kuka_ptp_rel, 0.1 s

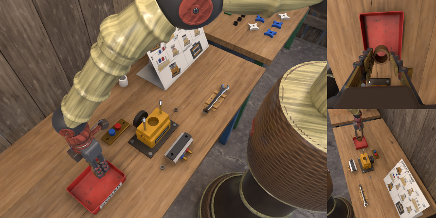R joints -21 54 29 61 0 36 -50, 674 244 131, -1 0 -100, 94 -34 -1, 42. Torso joints 454. Camera 354 503 902, 18 -58 -80, -96 -29 0

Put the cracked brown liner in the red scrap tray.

PTP_REL {A1 -0.41, A2 1.27, A3 -0.55, A4 -1.26, A5 0.02, A6 0.51, A7 0.39}
GRIP(32.7)
